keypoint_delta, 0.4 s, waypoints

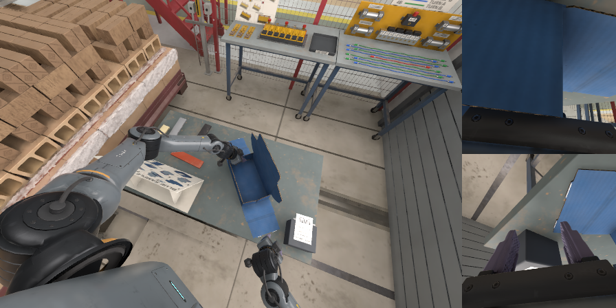R 187 829 -13, 37 90 24, -55 0 84, 64. L 72 869 428, 53 83 16, -29 0 96, 6. Base. Head 41 62. Camera 893, 0 88 47, 100 0 0

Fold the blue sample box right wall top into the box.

R500543516476504451522508472 L499506498502500494498500506 B500500500
